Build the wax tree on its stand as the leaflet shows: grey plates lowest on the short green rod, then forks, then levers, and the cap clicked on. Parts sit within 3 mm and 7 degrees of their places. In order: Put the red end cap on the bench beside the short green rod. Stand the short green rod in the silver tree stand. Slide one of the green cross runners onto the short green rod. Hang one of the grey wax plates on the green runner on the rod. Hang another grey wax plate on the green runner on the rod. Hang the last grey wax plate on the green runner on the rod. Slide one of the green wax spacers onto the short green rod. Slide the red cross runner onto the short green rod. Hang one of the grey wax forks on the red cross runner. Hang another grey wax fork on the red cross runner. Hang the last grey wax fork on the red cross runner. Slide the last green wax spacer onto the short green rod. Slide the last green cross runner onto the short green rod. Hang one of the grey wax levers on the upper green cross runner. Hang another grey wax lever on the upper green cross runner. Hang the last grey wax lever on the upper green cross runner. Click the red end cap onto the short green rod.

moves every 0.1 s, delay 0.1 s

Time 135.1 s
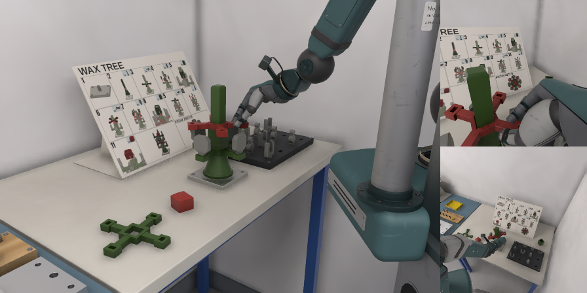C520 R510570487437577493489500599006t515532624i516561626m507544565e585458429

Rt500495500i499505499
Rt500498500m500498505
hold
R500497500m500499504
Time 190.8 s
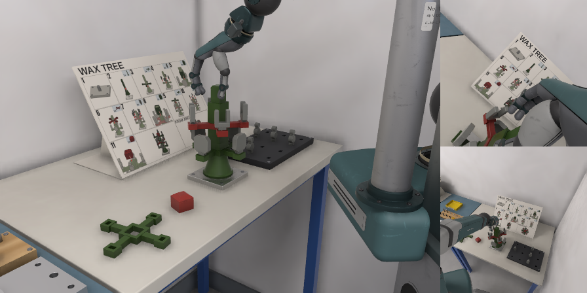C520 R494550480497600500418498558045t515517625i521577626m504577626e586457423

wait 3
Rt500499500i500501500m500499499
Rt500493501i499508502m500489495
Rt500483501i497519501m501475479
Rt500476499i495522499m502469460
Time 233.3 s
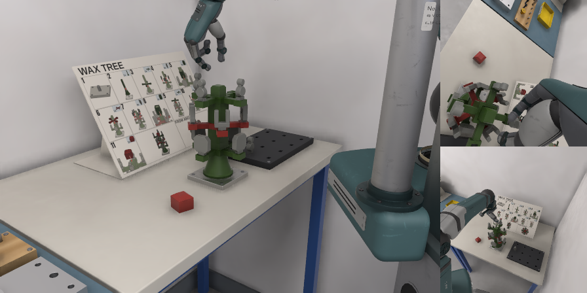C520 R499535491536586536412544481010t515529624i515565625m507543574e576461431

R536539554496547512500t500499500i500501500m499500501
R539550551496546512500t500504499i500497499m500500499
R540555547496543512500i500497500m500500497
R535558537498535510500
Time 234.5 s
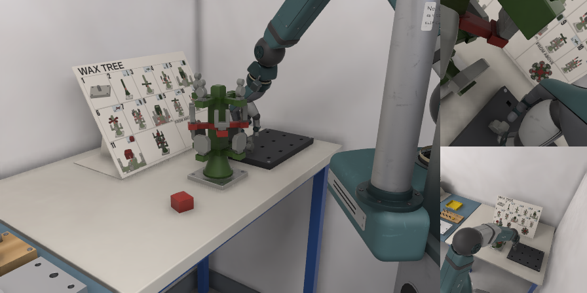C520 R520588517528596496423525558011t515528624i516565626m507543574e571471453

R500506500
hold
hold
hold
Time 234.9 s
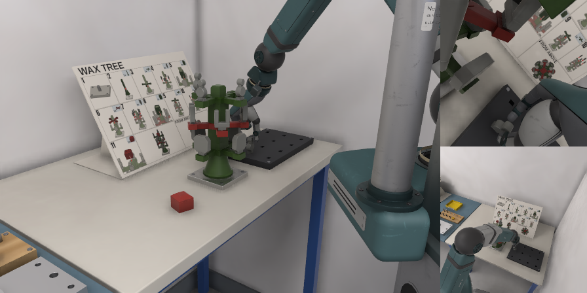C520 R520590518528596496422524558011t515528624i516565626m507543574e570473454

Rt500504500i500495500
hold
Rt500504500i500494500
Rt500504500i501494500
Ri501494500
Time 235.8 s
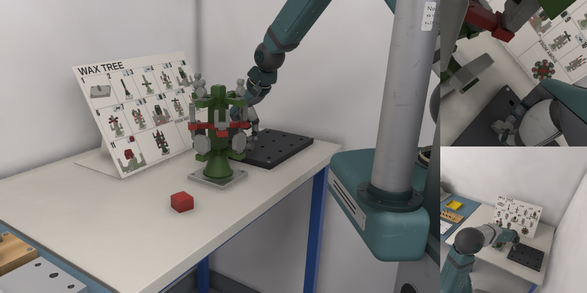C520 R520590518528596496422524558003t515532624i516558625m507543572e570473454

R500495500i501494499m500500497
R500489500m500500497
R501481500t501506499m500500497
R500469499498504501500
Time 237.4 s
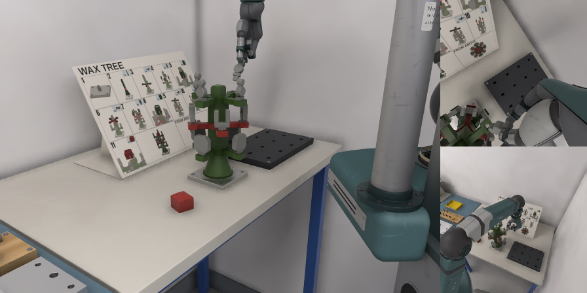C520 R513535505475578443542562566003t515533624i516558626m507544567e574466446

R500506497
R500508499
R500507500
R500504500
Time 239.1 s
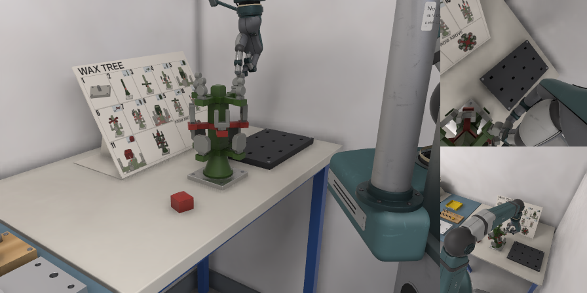C520 R513544504474577442547563562003t515533624i516557626m507544567e572468447

R495498494
R495498494500498500500
R494499493
R494500493500498500500
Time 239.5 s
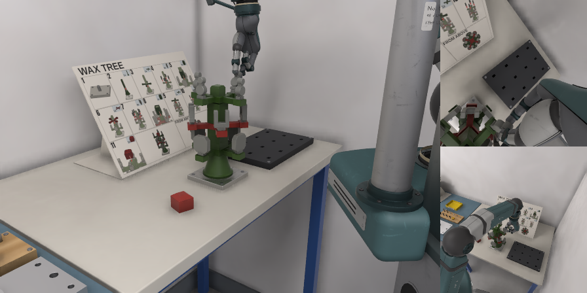C520 R511543502475577442546563563003t516532625i516557626m507544567e572468447

R494501493500498500500
R495502493500498500500
R497502495
hold
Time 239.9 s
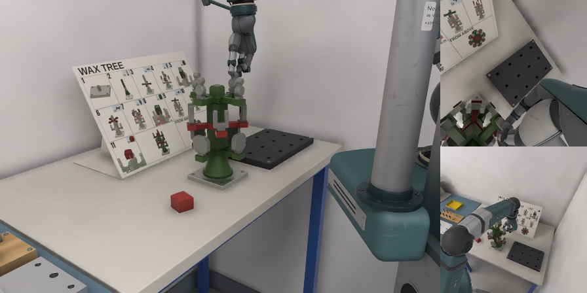C520 R509543499476577441544563565005t516531625i516558626m507544567e571468445

hold
hold
Ri501494499m500500499
Rt500504499i500497499
Rt500501500i500499500m500500501
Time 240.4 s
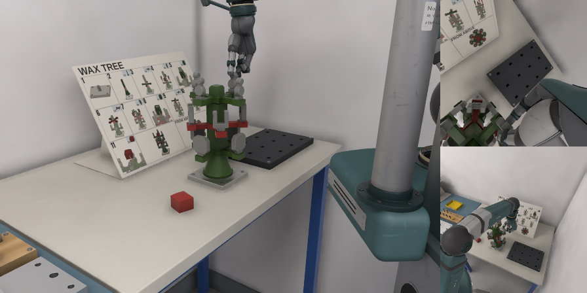C520 R509543499476577441544562565006t516530625i516558626m507544567e571468445

Rt500498500i500502500m500500501
Rt500496500i500504500
Rt500492499i500511499m500500502
Rt499493499i499512499m500499503
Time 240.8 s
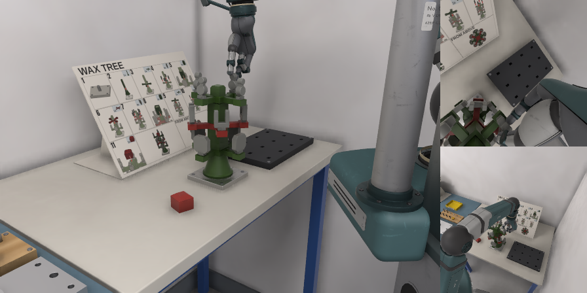C520 R509543499476577441544563565011t516527625i516560626m507544567e571468445

Rt499497499i499508499m500498504
Rt499502500i499502500m500499504
Ri500499500
Rt500503500i500498500m499500502
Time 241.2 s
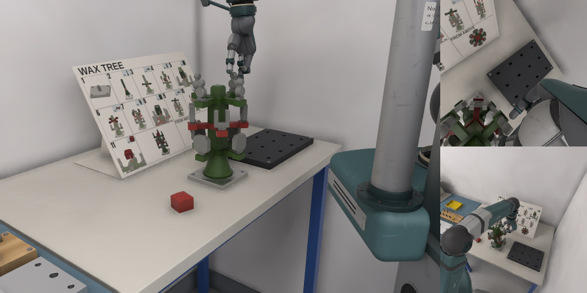C520 R509543499477577441544563564019t515522624i515570625m507543571e571468445

Rm499501502
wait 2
Rt500499500i500501500m500500501
Rt499491502i501511502m500500511
Rt499478502i502523502m499514535
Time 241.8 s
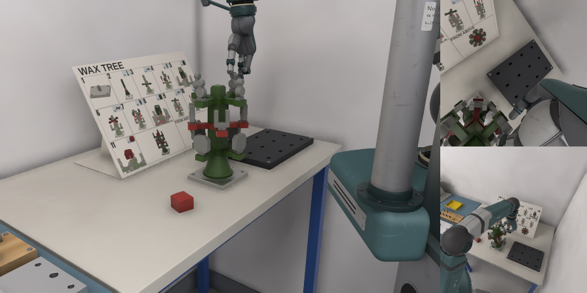C520 R509543499477577441544563564020t515523625i515572626m506543577e571468445

Rt500469499i504530499m498544547
Rt501472497i502525497m498558538
Ri504515497m499542516
Rt500492498m500523501
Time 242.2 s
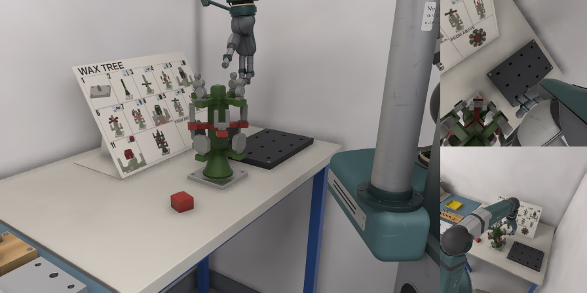C520 R509543499477577441544563564089t515492624i518602625m504590626e571468445

Rm500511499
hold
hold
R500497500
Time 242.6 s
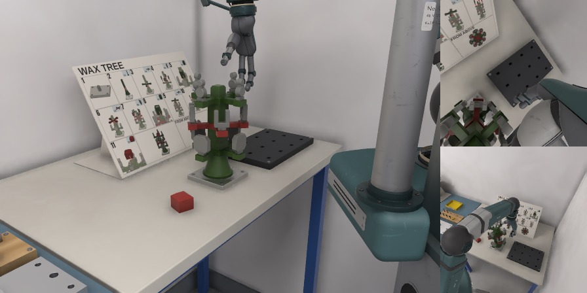C520 R509543499477577441544563564096t515488623i521606624m504606625e571468445

R500493500
R500487500
R500480499
R496469495502497502500
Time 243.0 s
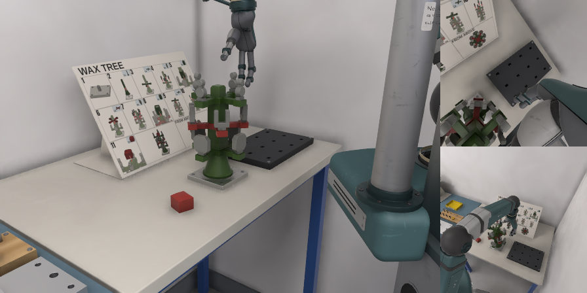C520 R509538499476577441544562564096t515488623i521606624m504606625e572467445

R491461489505493505500t500505501i500495501m500494500
R481459476509487509500t500511501i500488501m500488500
R472464463514480514500t500515501i500486501m500488500
R466480450518474519500t500513500i500488500m500488500
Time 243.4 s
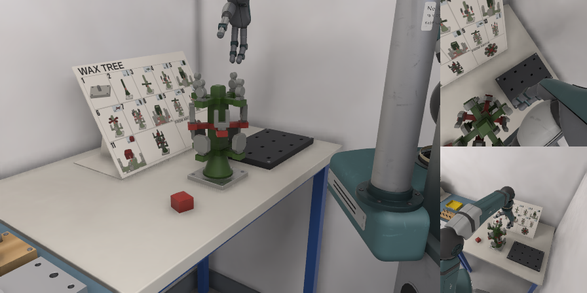C520 R503524492476580445528560575086t515496624i521597626m504598625e575464439

R465498443521471521500t500512500i500489500m500488500
R466518438521471523500t500511500i500489500m500488500
R468534436521471523500t500506500i500495500m500495500
R473547436520472523500t500505500i500496500m500495500
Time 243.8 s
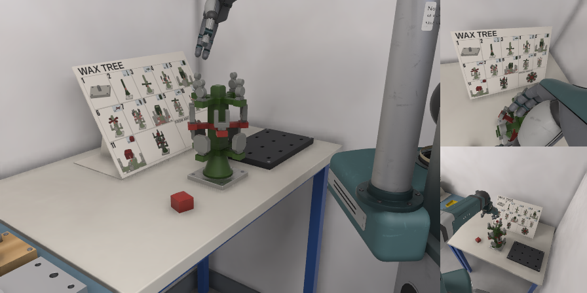C520 R489526470471586459478536591057t515511624i521582626m504583625e587457422

R478554439519475522500t500502500m500499500
R485557452514482518500t500504500i500497500m500498500
R491558466509488512500t500501500i500499500
R496558482504494506500t500505500i500496500m500497500
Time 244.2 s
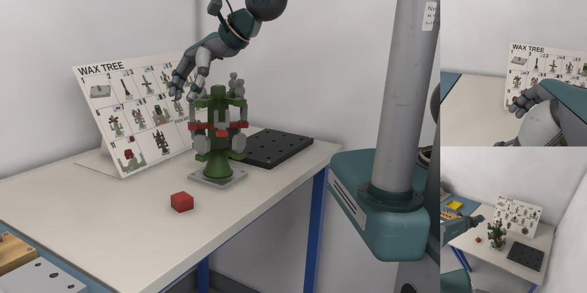C520 R481550448458585469443502582051t515515624i521580626m504581625e589456417

R499558492t500499500i501500500m500499500
R500558497500500501500i500501500
R500556499
R500552500
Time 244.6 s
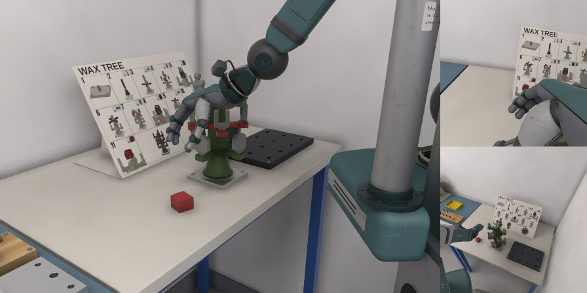C520 R480574446457585469441500581050t515514624i521580626m504580625e572461423

R500546500
R501534500
R501521500
R501510500
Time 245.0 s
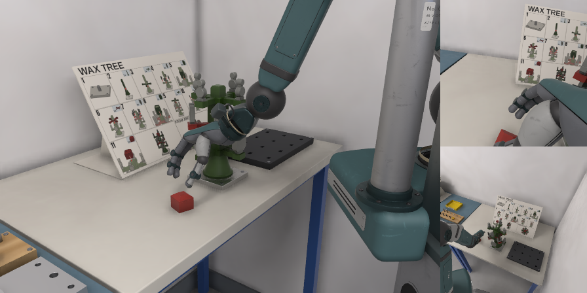C520 R480589445457585469441500581051t515514624i521580626m504580625e560467427

hold
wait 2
R500501501
R500504501
R501509500
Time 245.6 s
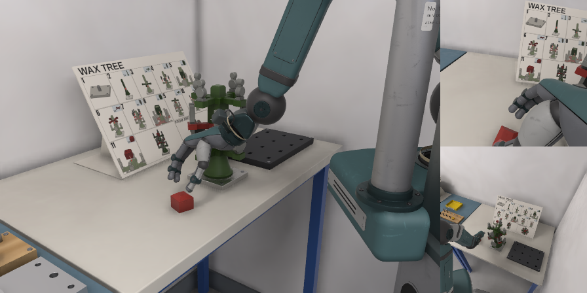C520 R480590446457585469442500581051t515514624i521580626m504580625e558468428

R501514500
R500516500
R500516500
R500514500
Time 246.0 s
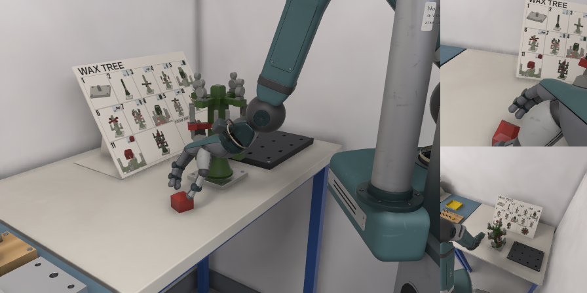C520 R480596446457585469442500581051t515514624i521580626m504580625e553472430

R500512500t500505500i500495500m500495500
R500508500
R500504500t500505500i500495500m500495500
R501502500t500502500i500498500m500499500
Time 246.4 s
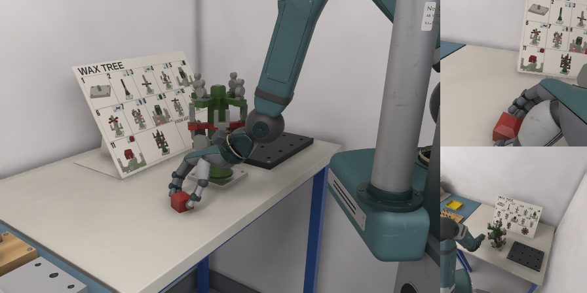C520 R480600446457585469442500581043t515518624i521576626m504576625e550475431

R500501500501499499500t500506499i500496499m500498499
R499499500504495495500t500501500i500498500m500499500
R498498499508489490500t500504500i500496500m500498500
R497498498511484488500t500499500i500501500m500500501
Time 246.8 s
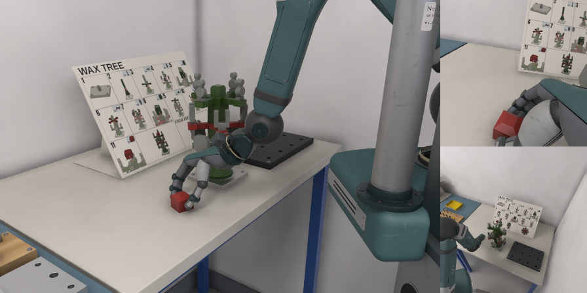C520 R480601446462588470438500578037t515521624i521572625m504574625e551474430

R497498498513481487500t500499500
R497499498514479487500
R497499498514478488500
R498499498515477490500
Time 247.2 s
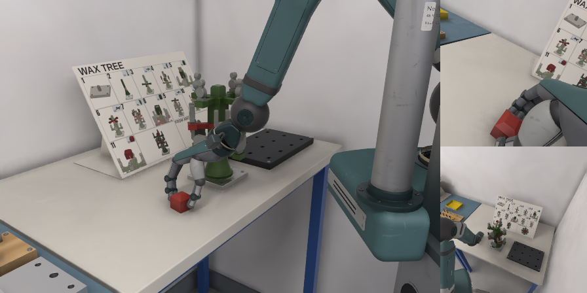C520 R480600445483596479421499561038t515521624i521573625m504574626e552473429

R499499497515477492500
R499499497514478494500
R499500497513480495500
R499500497512482497500
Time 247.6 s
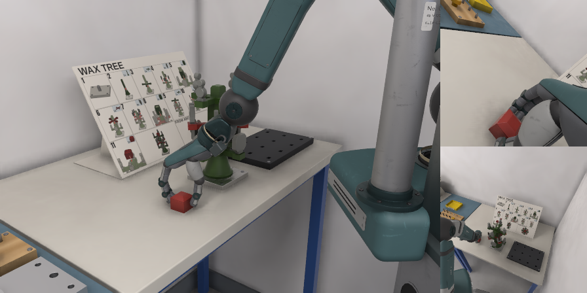C520 R480600445499600497405500532038t515520624i521573625m504574626e552472428

R500500497510486498500t500505500i500496500m500494499
R500500498506492499500
Rt500501500i500501500
Ri501500500m501500500
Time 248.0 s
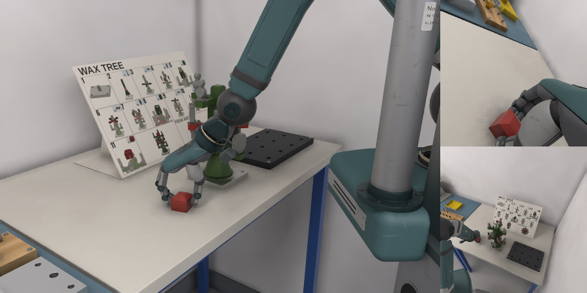C520 R480600445501599512401500512034t515522624i521572625m504569625e552472427

Rt500505499i500497500
Rt501510498i500494499m500498499
R500500500500500500500t501512498i499493499m500497499
Rm500496499
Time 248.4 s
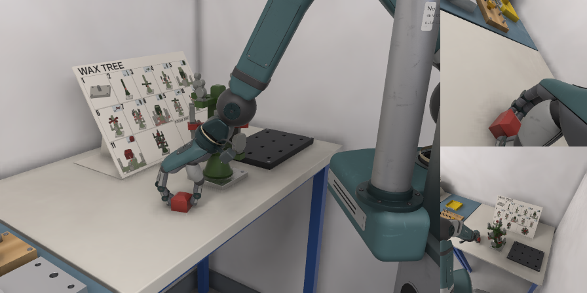C520 R480600445501599512401500512033t515523624i521572625m504570625e552472427

R500497500m500496499
R501493500
R501486500
R500479500
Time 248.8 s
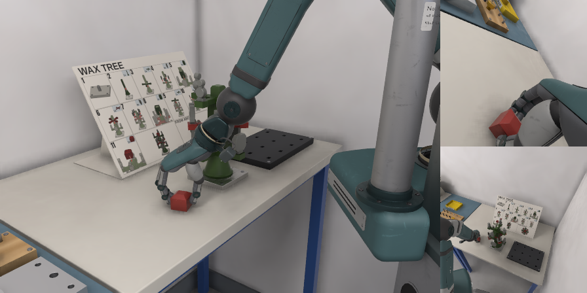C520 R480599445501599512401500512032t515524624i521572625m504569625e554471426

R498468502
R494457505500501500500
R481447518500503500500
R467441534500505500500
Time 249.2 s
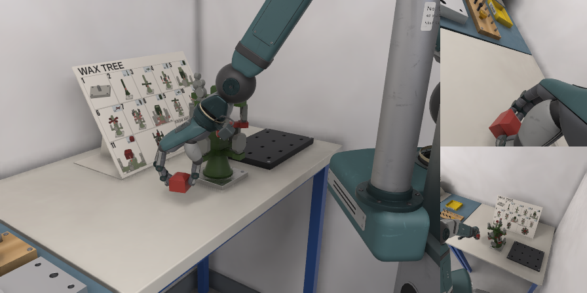C520 R478584446501599512401500513032t515524624i521572625m504569625e563465424

R457438554500507499500
R457437567500509499500
R477437569501510500500
R504438563501510501500
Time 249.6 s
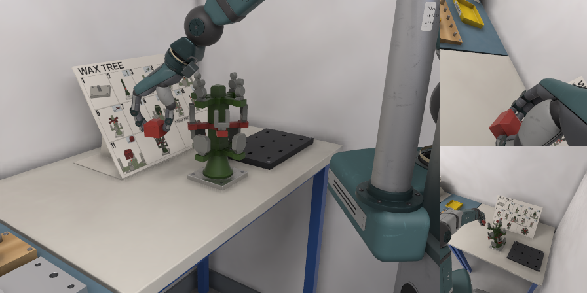C520 R461558468504599511403501523032t515524624i521572625m504569625e562467430

R538441548501510501500
R564447532501511500500
R577461515501510500500
R576477503500508499500
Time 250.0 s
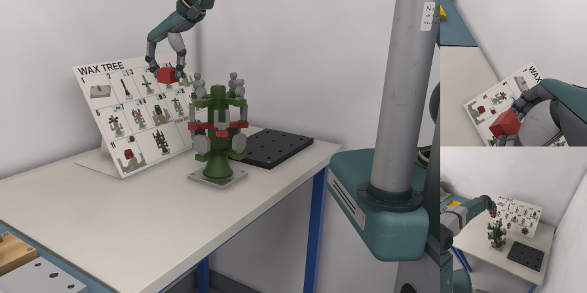C520 R474537485504599511407500536032t515524624i521572625m504569625e574461429

R557499498500505499500
R534514498500503499500
R515520500
R506517500
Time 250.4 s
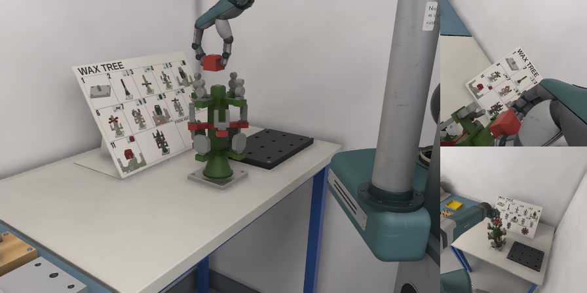C520 R497534485505599511410500544032t515524624i521572625m504569625e591456421

R502511500
R501506501
hold
hold
